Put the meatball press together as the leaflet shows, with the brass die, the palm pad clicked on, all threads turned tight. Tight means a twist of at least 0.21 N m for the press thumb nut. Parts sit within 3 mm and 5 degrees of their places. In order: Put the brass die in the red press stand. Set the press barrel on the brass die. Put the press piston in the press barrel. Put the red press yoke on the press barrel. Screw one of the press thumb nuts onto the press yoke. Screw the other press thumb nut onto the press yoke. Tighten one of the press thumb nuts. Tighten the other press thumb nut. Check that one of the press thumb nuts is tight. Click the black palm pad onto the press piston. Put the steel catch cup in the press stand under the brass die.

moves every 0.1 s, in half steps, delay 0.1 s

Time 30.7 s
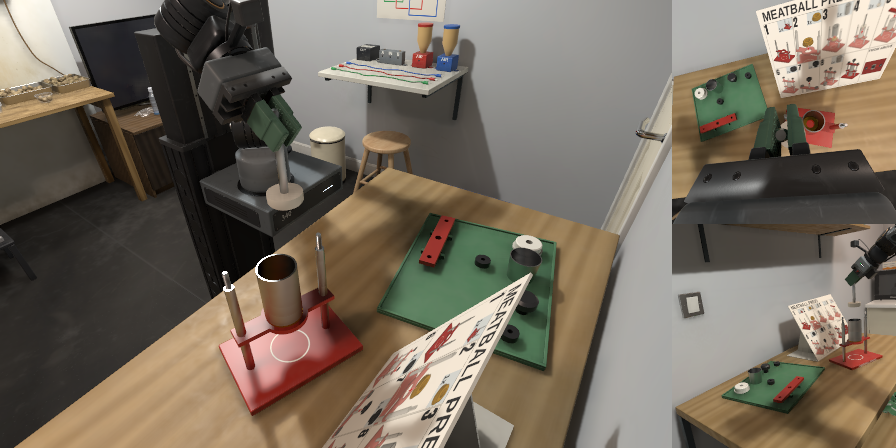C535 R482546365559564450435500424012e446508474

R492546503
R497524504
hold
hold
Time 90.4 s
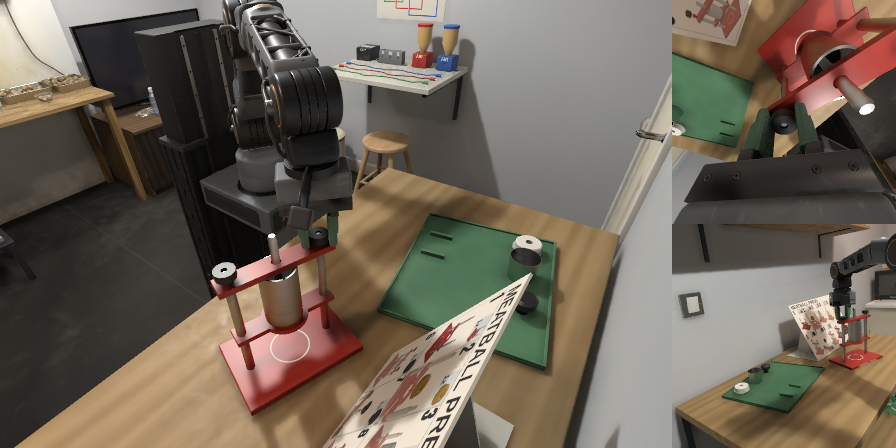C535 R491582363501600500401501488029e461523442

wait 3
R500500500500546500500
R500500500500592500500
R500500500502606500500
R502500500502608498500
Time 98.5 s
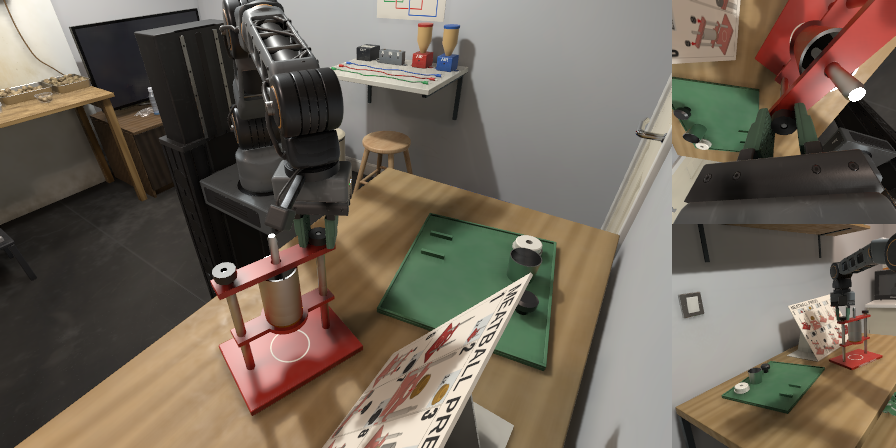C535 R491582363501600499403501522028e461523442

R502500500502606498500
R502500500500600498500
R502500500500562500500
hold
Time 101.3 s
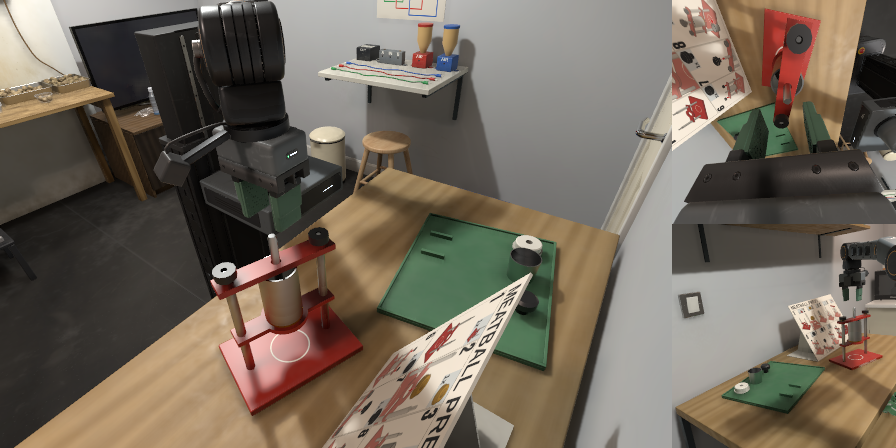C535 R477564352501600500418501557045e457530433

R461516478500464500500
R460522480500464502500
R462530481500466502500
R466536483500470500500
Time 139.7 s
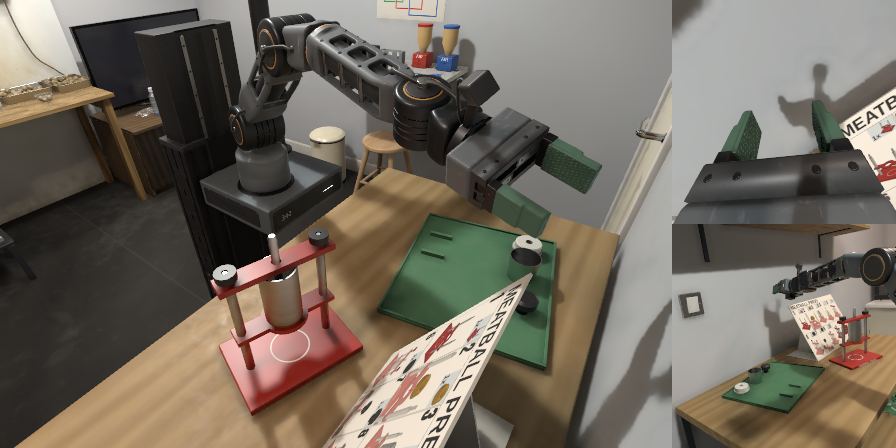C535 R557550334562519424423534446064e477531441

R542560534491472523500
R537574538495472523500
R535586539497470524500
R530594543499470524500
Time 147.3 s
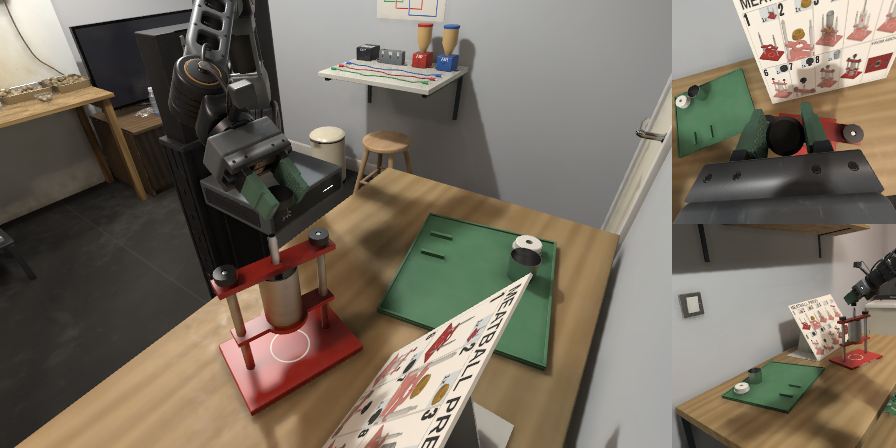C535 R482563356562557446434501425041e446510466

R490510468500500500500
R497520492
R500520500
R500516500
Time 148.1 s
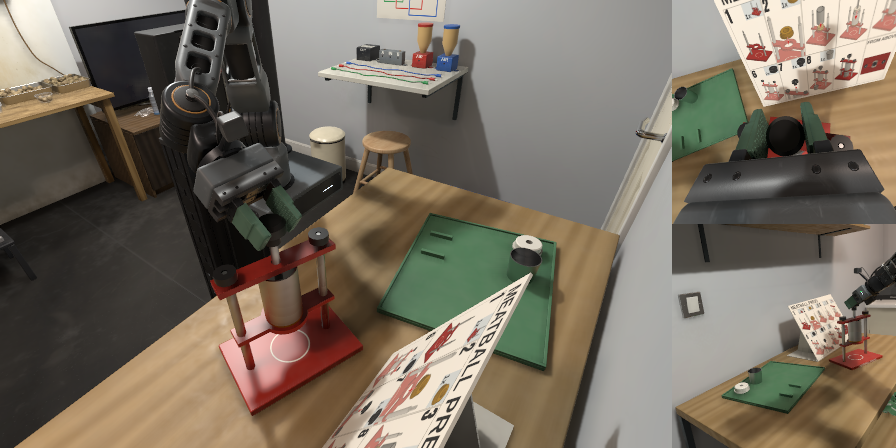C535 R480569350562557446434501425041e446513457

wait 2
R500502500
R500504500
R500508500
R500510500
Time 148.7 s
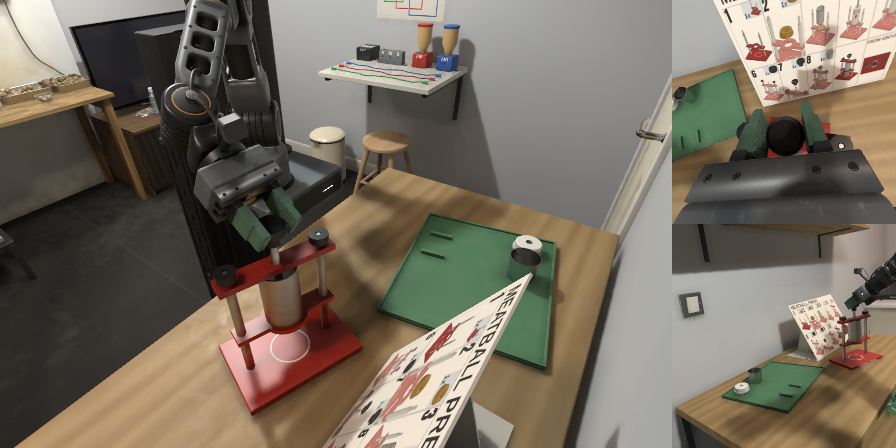C535 R480570350562557446434501425041e446513457

R500512500
R500516500
hold
R502514500
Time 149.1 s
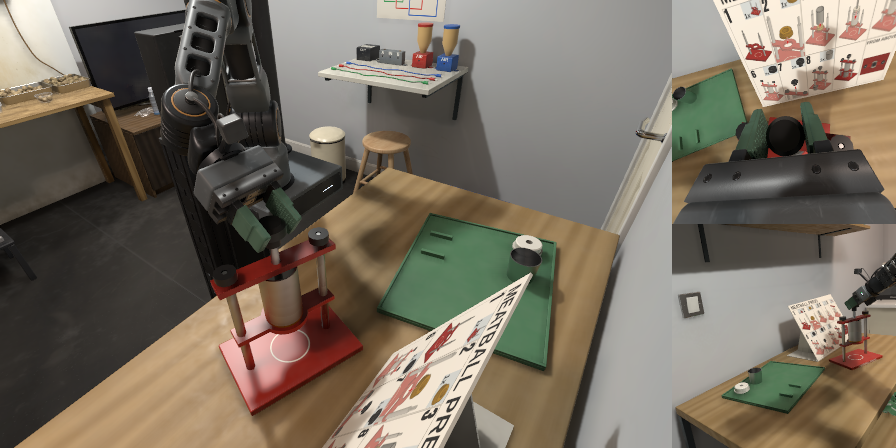C535 R480570350562557446434501425041e446513457

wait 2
R502508500
R502502500
R502498500
R500492502
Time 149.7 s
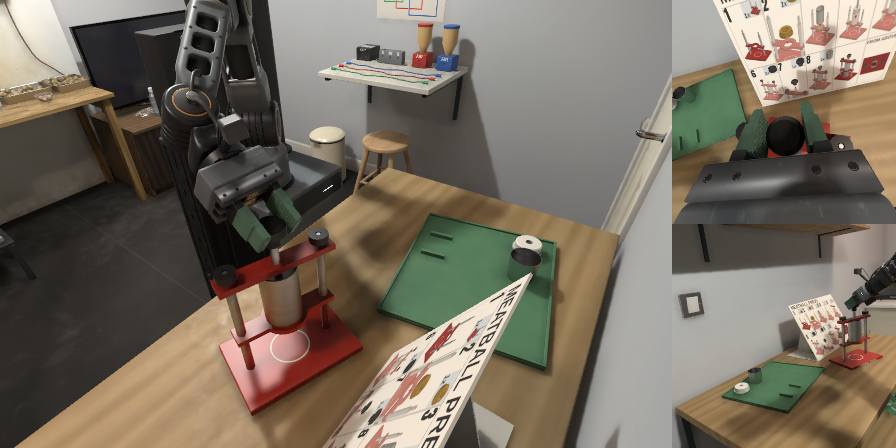C535 R480570350562557446434501425041e446513457

hold
R500494500
hold
hold
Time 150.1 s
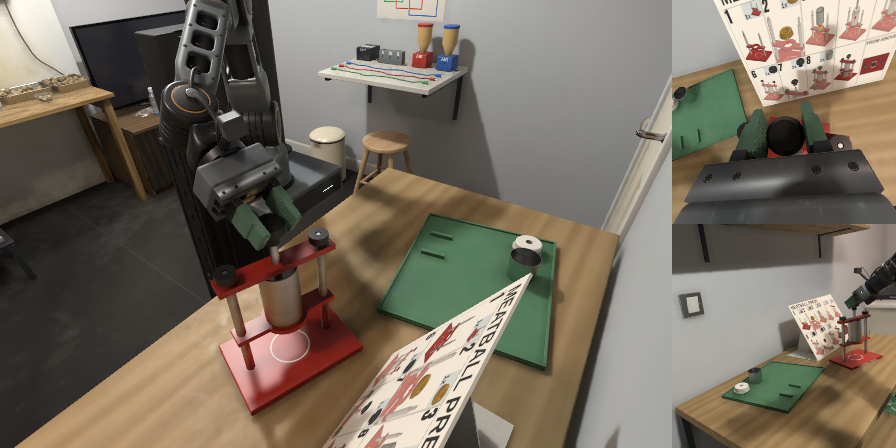C535 R480569350562557446434501425041e446513457

hold
R502502502
R502506502500500500514
R500506500
R500502500
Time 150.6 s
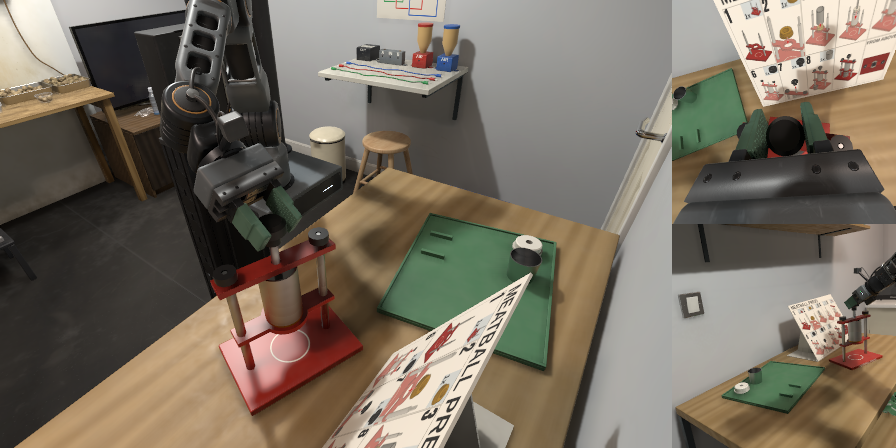C535 R481569350562557446434501425041e446513457

hold
hold
hold
hold
hold
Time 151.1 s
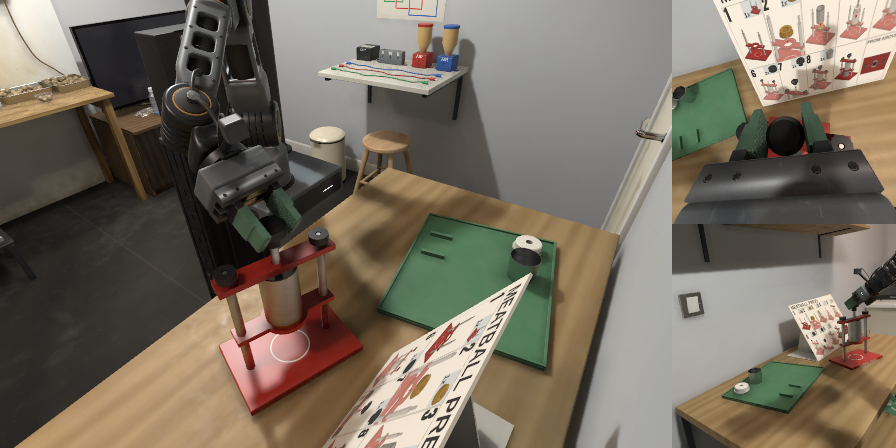C535 R481570350562557446434501425043e446513457

hold
hold
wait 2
R486486512
R475470523500498500523
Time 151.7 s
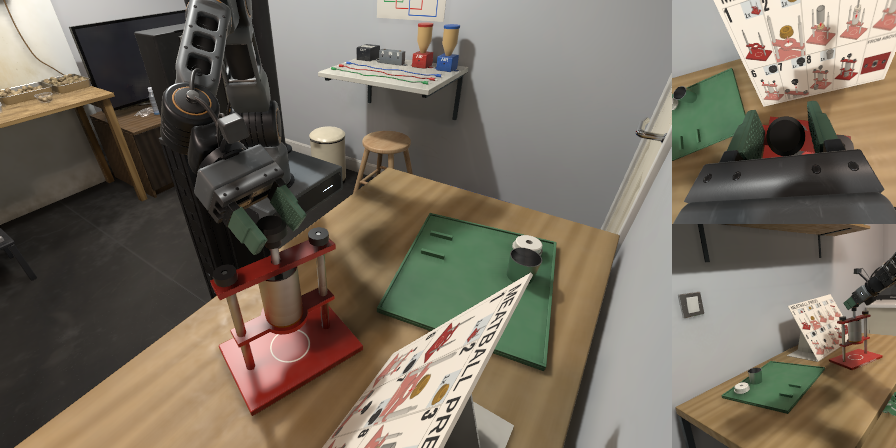C535 R481570350562557446434501425055e446513457

R477454531500494498500
R496448530500490498500
R539454512501480496500
R579468495501472494500
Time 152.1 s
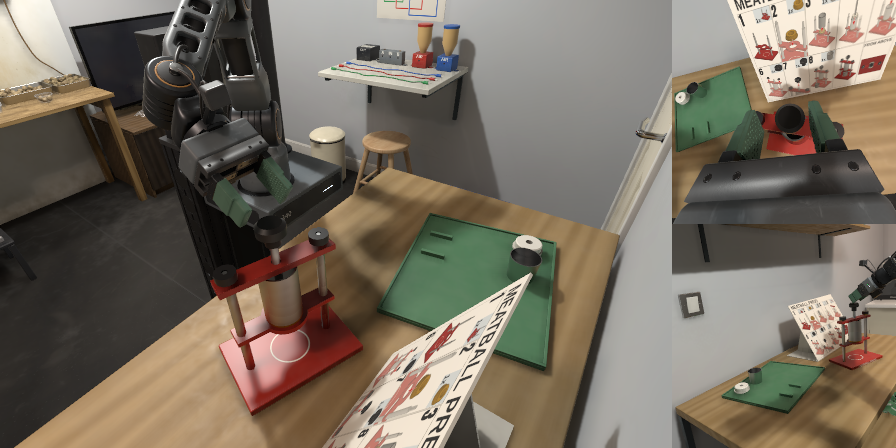C535 R477561356565556449437502422062e445511464

R601488488501470494500
R604498495499470494500
R601512500499470494500
R598526504499470492500
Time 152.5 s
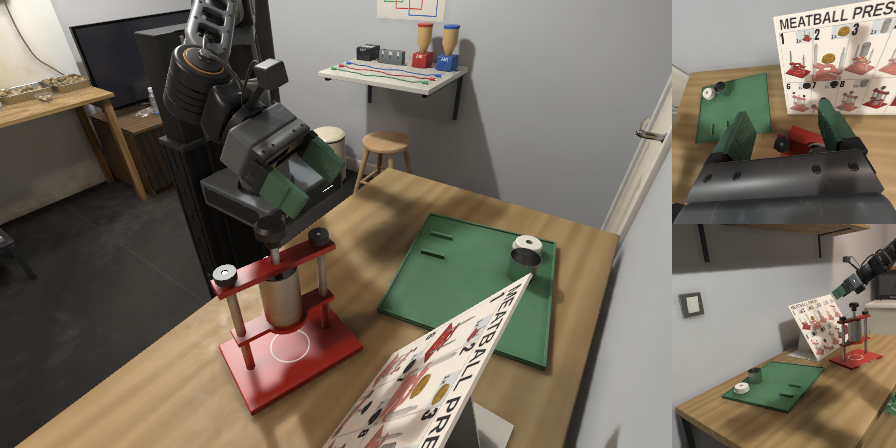C535 R497556356576554465456504410078e449514456

R598536508499472492500
R595540511497474492500
R589546517497476492500
R586550520499476492500
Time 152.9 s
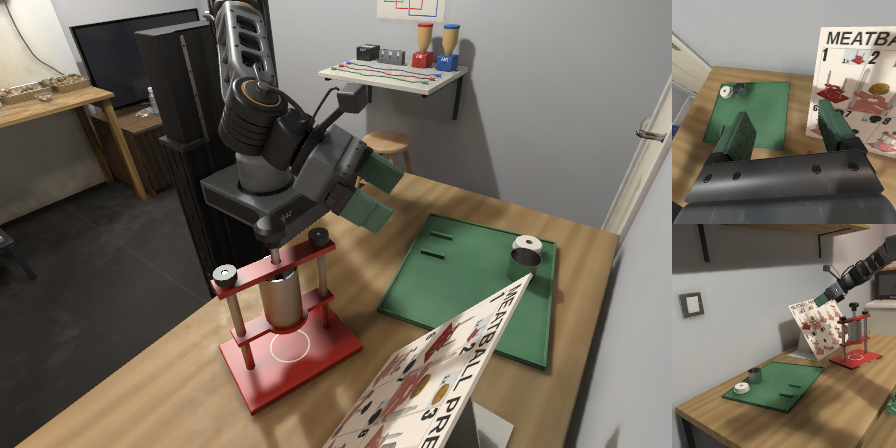C535 R518563358585549482476505403078e455519447

R585550524499478492500
R583552526499478492500
R581552530497478492500
R578554533497480492500
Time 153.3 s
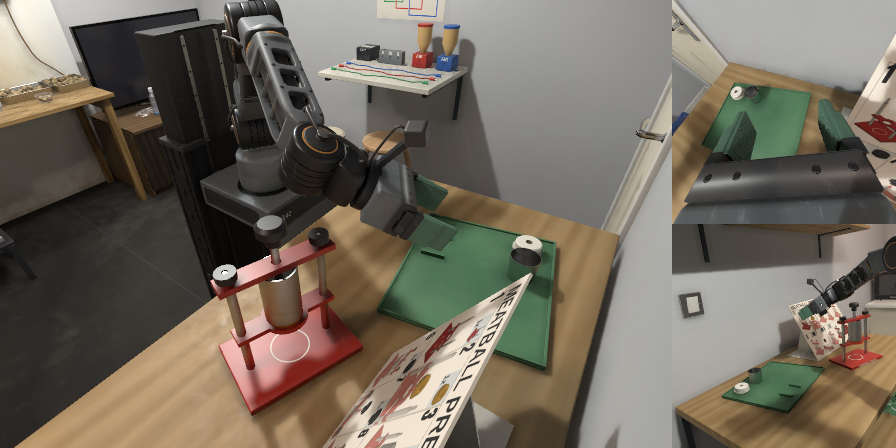C535 R537575363590544497494505400078e463526440

R578554537499480492500
R575554539499480492500
R573558543499480492500
R570558544499482492500
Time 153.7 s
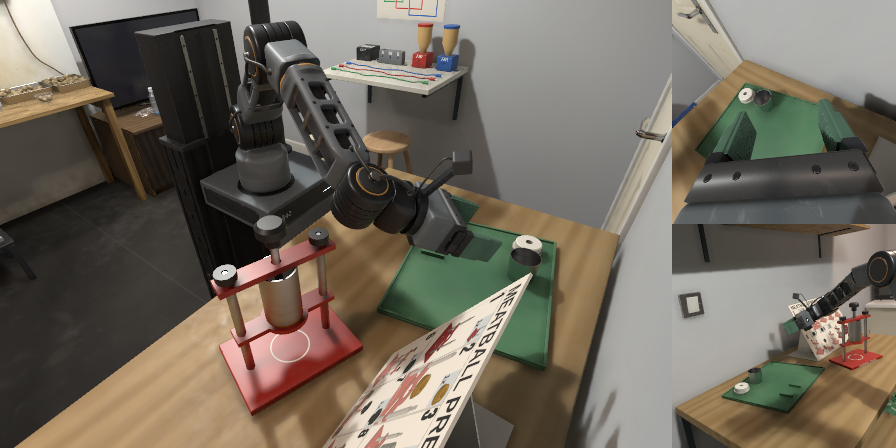C535 R554587372592538511510504401078e472534435

R566560546499482490500
R564560547499482490500
R558560549499484492500
R550554547499486492500
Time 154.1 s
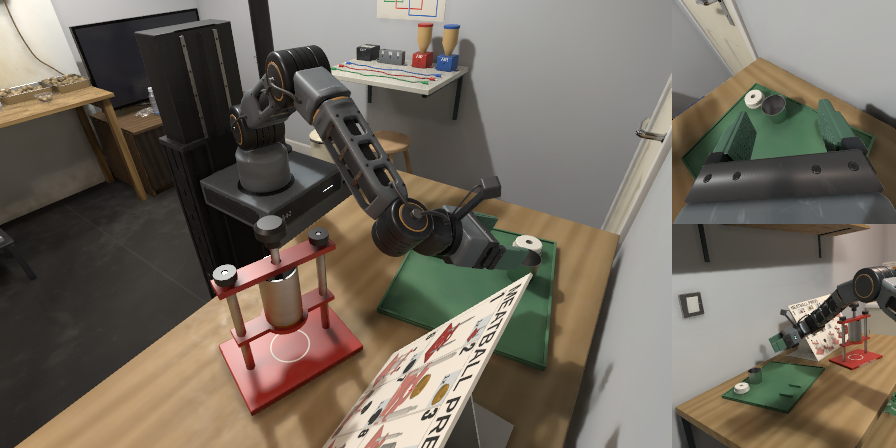C535 R569600382592532524524502403078e482544432

R537540538499490494500
R525528524499494496500
R510514512500496498500
hold
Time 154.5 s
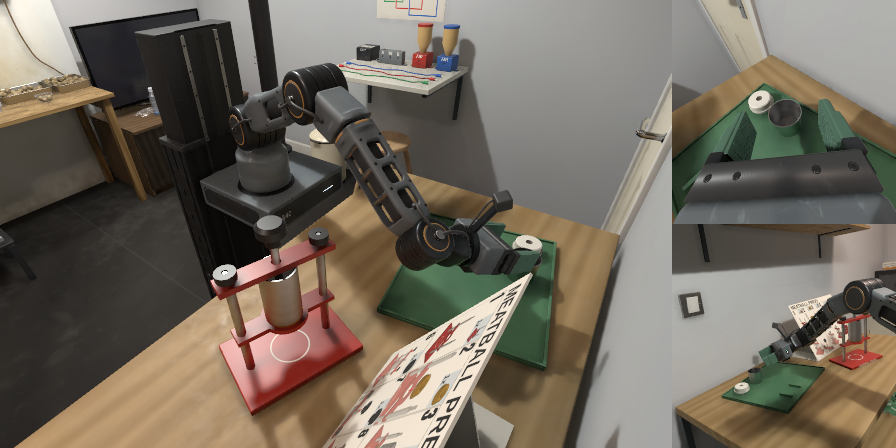C535 R578609390591528531532500405078e488551432

hold
hold
R515518506
R530536514
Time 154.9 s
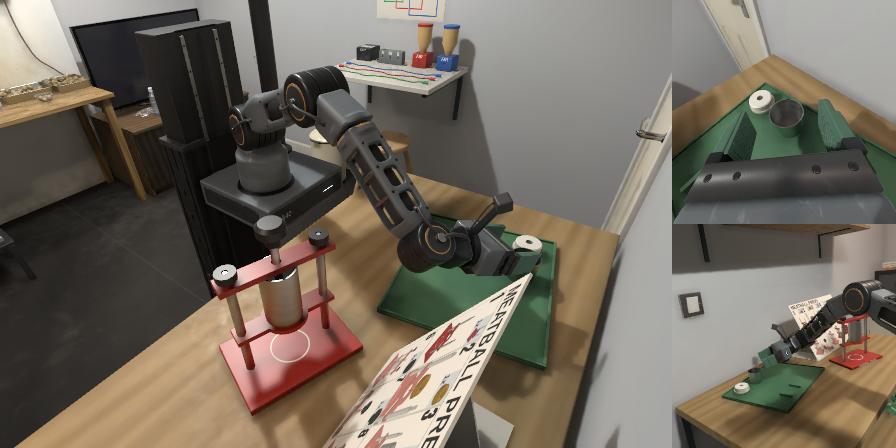C535 R578610391591528532533500406078e488552432

R540546516
R538546514
R531538510
R522526505498502500500
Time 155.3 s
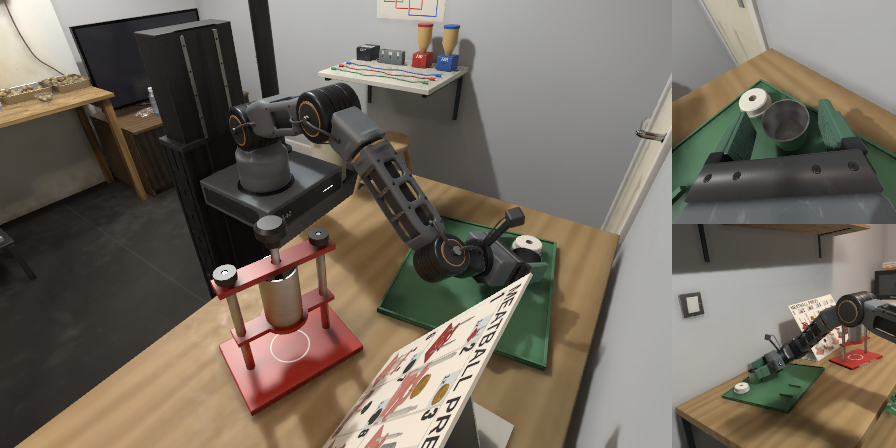C535 R586620394591528532533501406078e493560432

R510512503
hold
R500500500
R500500500500500500460
R500500500500500500460
R500500500500500500460
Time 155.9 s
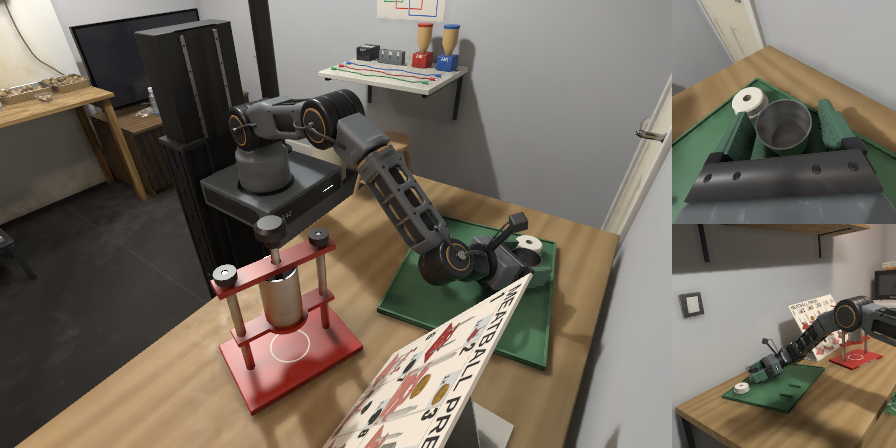C535 R588622395591528531533500405078e495563432

R500498500500500500460
R500500500500500500460
R500500500500500500460
R500500500500500500490
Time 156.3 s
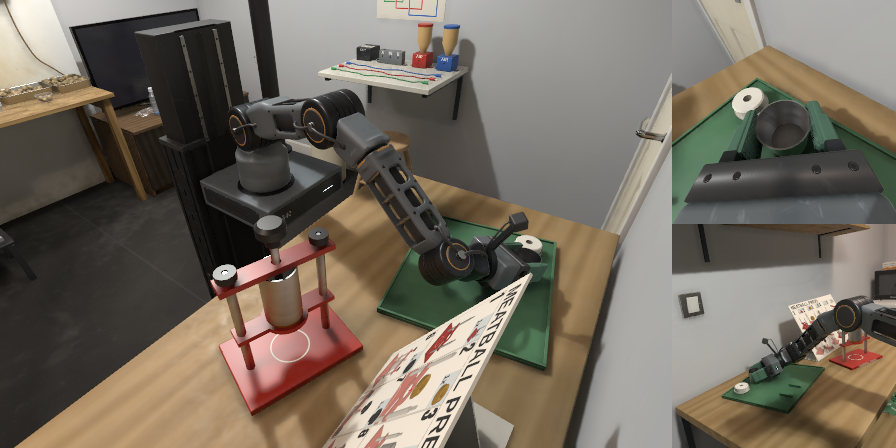C535 R588622395591528531533500405056e495563432

R500500500500500500490
R500500500500500500490
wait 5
R496478499
R488456496500502500500
R457454488500506500500
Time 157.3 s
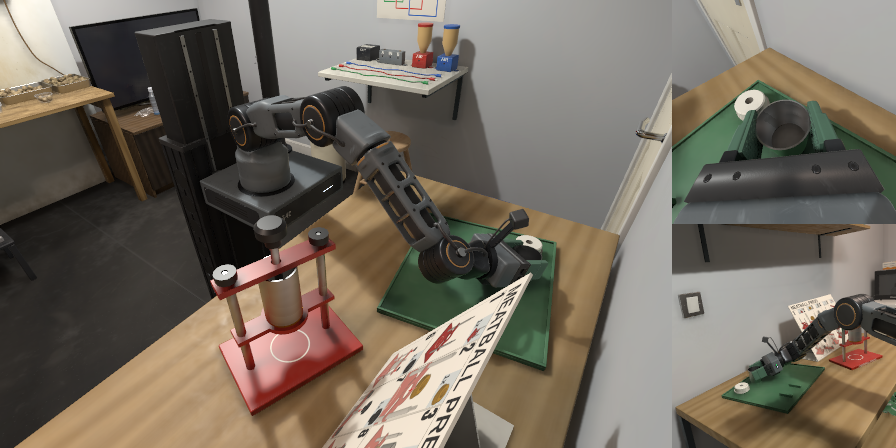C535 R588619395591528531532500405055e495561432

R426470481502510500500
R407482483502512498500
R400488490500514500500
R398490494500516500500
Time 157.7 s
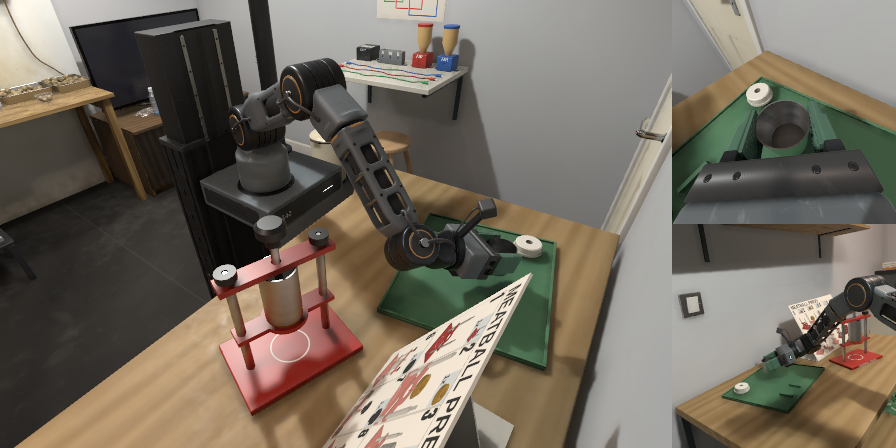C535 R571613391593527523524500403055e487548433

R396488495500516500500
R398486496500516500500
R398484494500518500500
R398482492500520500500
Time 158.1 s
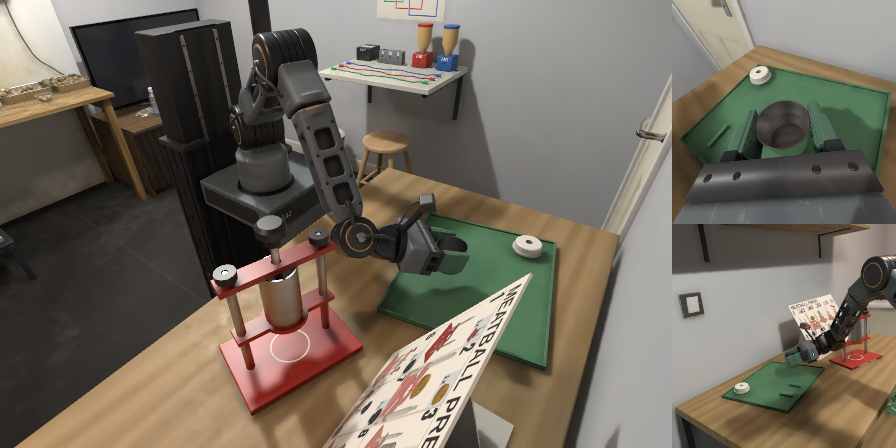C535 R549610389596527511511500401055e475536435

R398480492502520500500
R398476492502520500500
R398476492500522500500
R400476492500524500500
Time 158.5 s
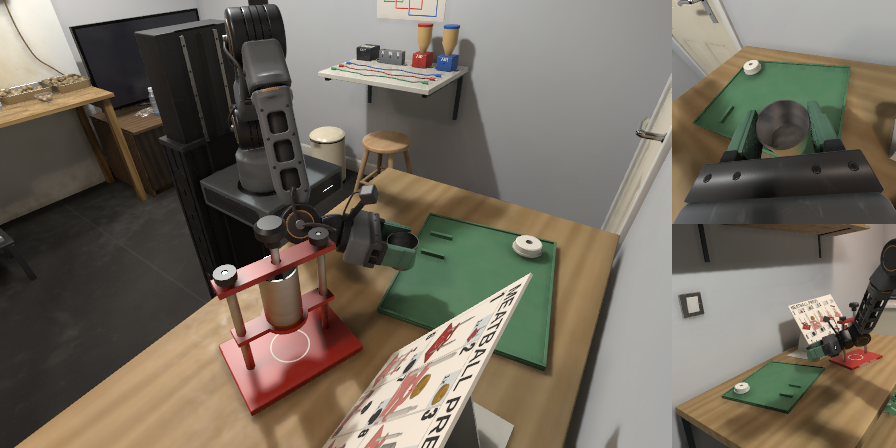C535 R526605387596527495495501400055e462527439

R400476494500524500500
R397478498500524500500
R395482499500526500500
R395488497500528500500
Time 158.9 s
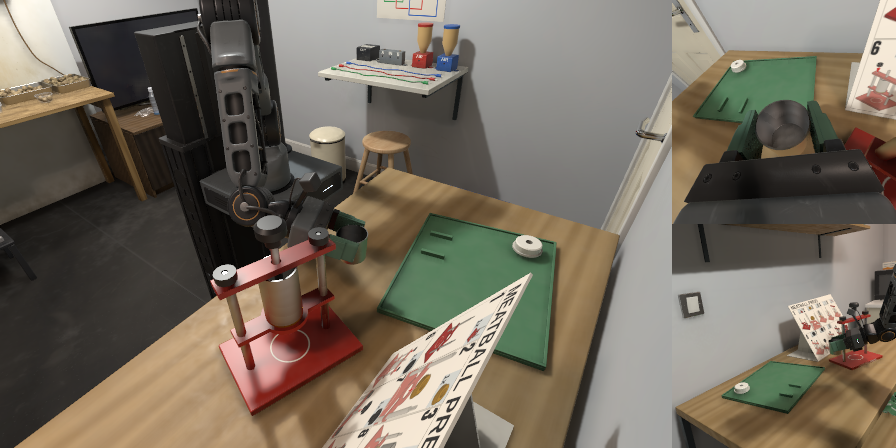C535 R504600386594527477476501403055e451519446

R396494495500528500500
R397502487500528500500
R398510479500528500500
R401516474500526500500
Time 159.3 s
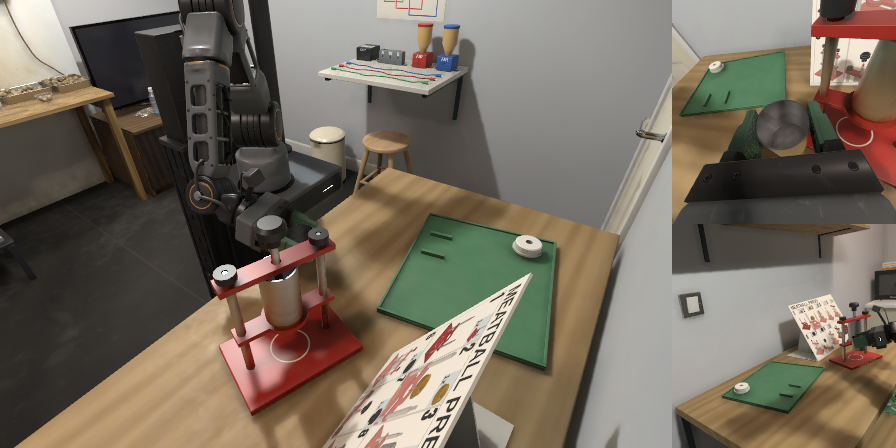C535 R481600384587527458456500410055e442516451

R411520471500524502500
R433520476500518502500
R454514485500512500500
R477506493500508500500
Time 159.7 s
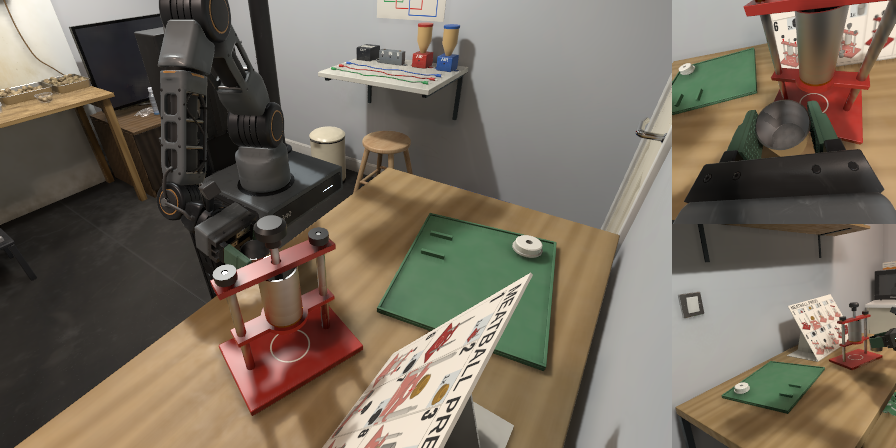C535 R464604379579527445443500418055e435518449

R492502497
hold
hold
R503498480
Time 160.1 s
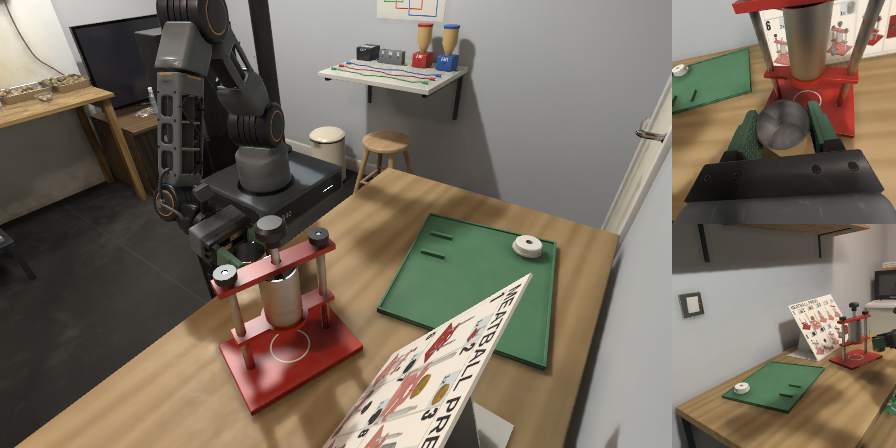C535 R462604378578527443441500419055e434518449

R506498456
R507498438
R507504436
R505528452
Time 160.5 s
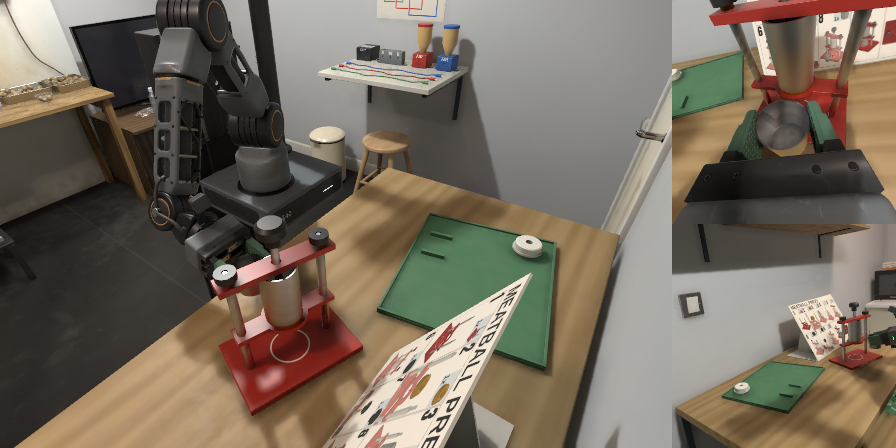C535 R463604368578527444442500419055e435521445

R506554473
R508562487
R514558490
R525540481502500500500
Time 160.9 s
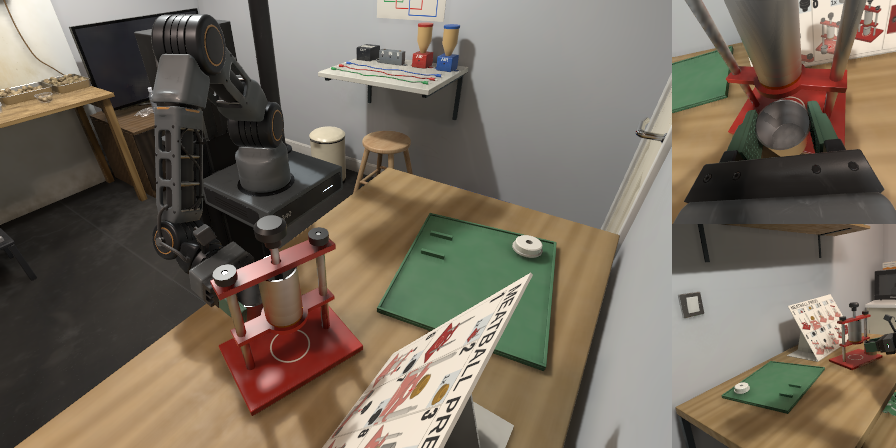C535 R465615362578527444441500419055e434528435

R536520473
R541508469500500500500
R541502469
R536502473
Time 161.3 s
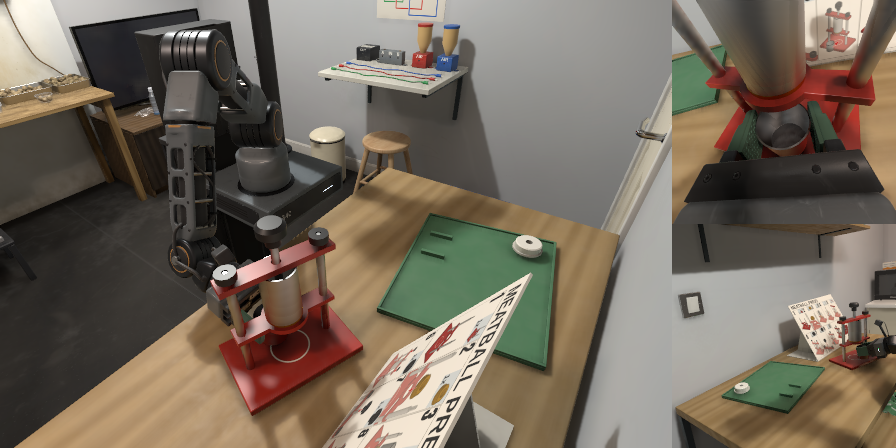C535 R473620356578528444442501419055e438534429

R529502478
R518506486
R511508493
R505504497
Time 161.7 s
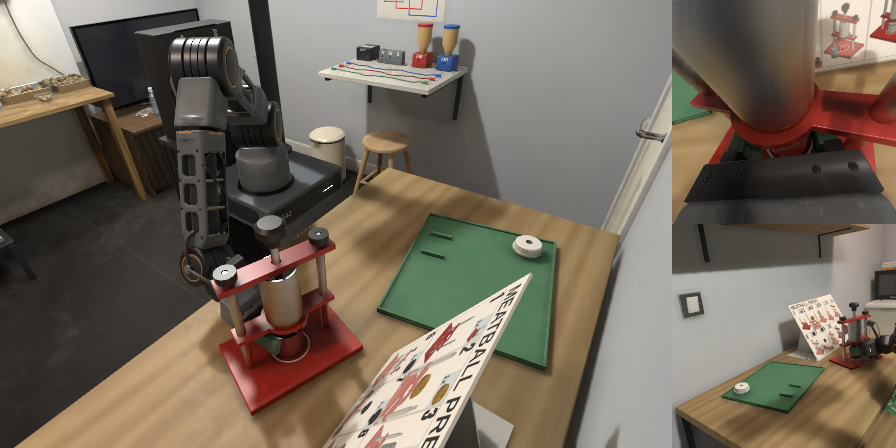C535 R479621352578528444441501419055e441536427

hold
hold
hold
R500500500
hold
hold
hold
R500500500500500500510
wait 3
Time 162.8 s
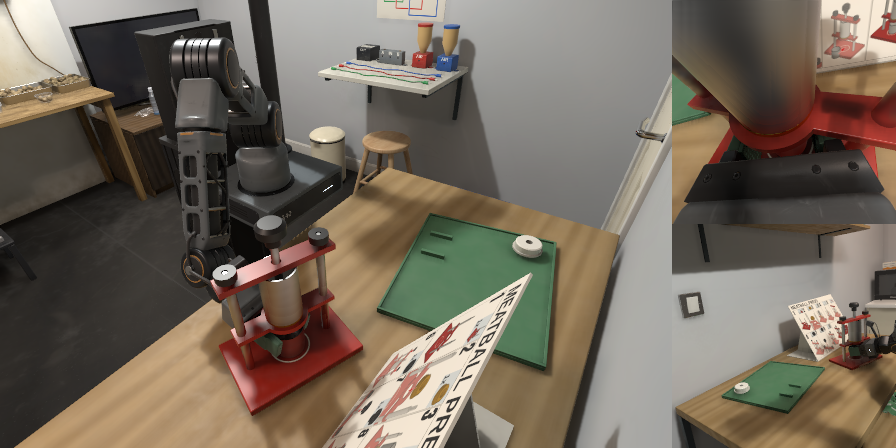C535 R479621352578527444441500419055e442536427

hold
hold
R493498505
R480494515
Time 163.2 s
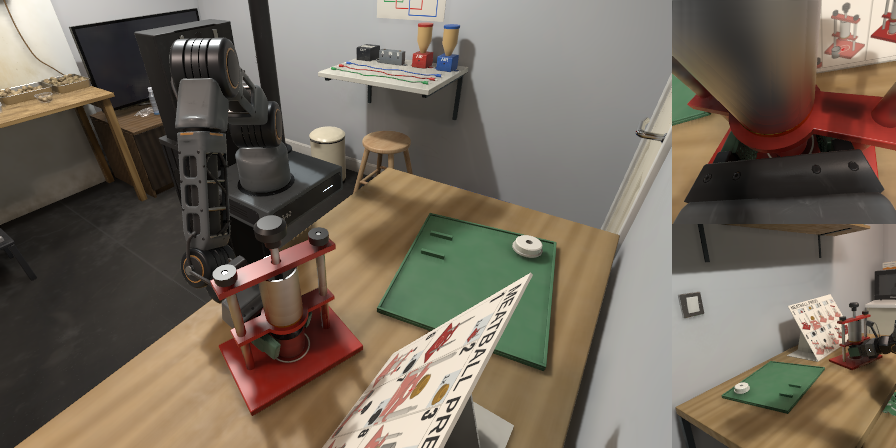C535 R479621352578527444441501419065e442537427

R462488529
R448484539
R443472542
R443454542
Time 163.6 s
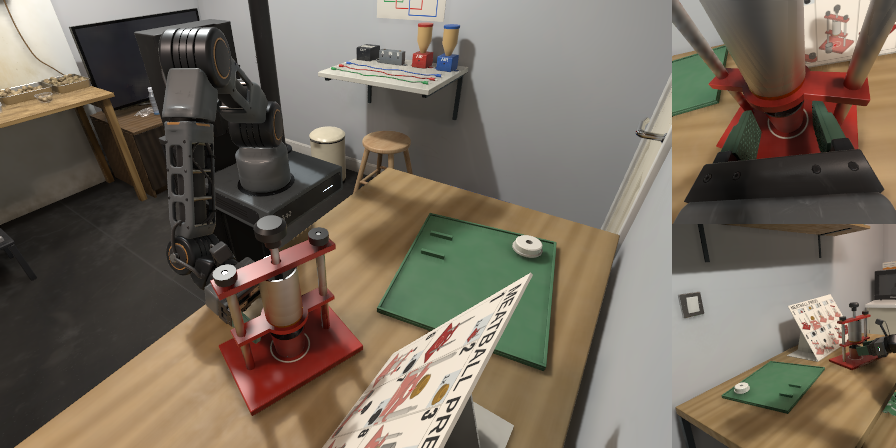C535 R470618358578527444441500419065e437533430

R448440539
R457430534
R468434526
R477450517
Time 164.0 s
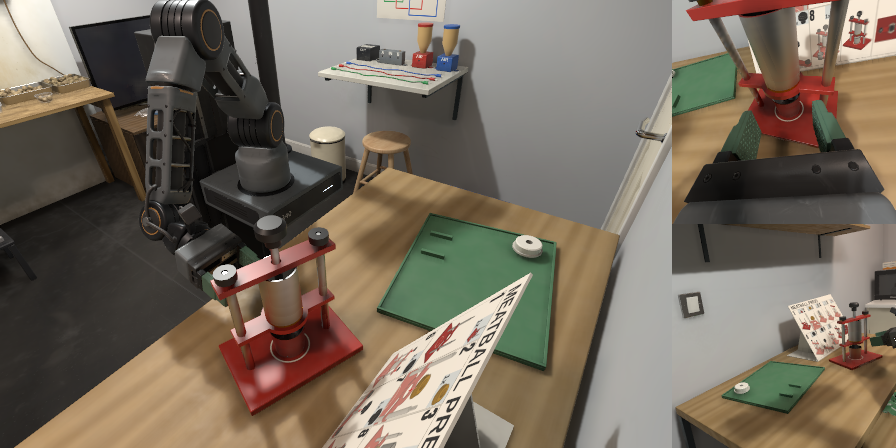C535 R459604366578527443441500419065e433523441

R487470508
R495486503
hold
hold
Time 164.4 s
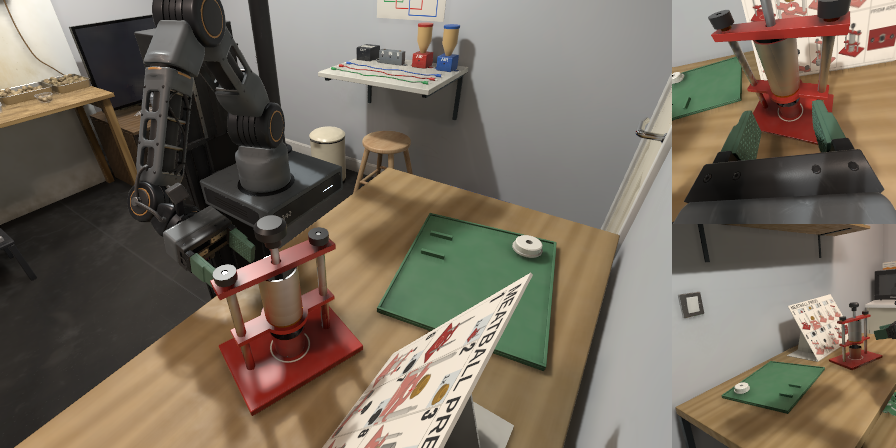C535 R456598368578528444441500419065e432519448

hold
hold
hold
hold
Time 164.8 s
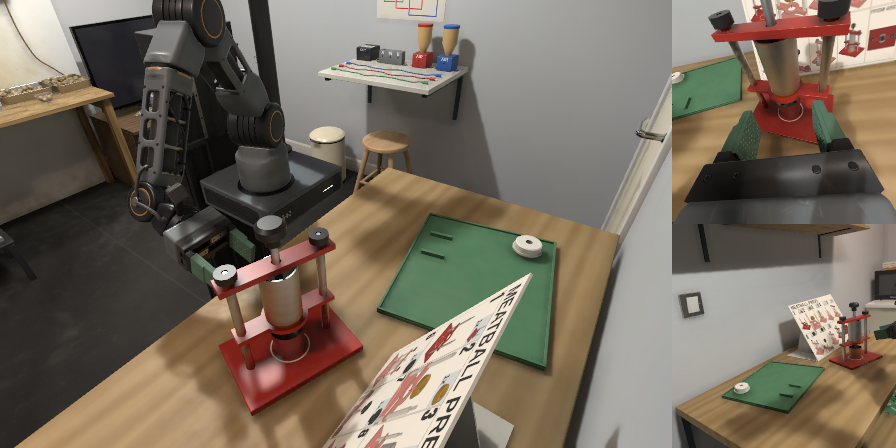C535 R456599368578527444441500419065e432519447

hold
hold
hold
hold
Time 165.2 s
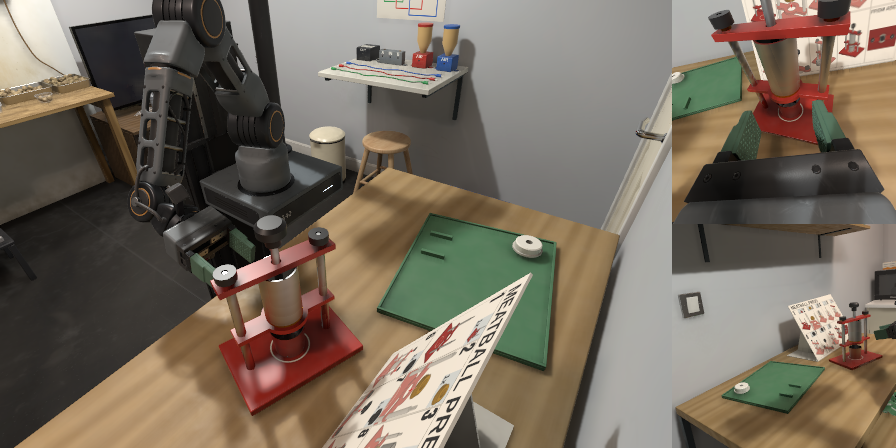C535 R456599368578527444441500419065e432519447

done
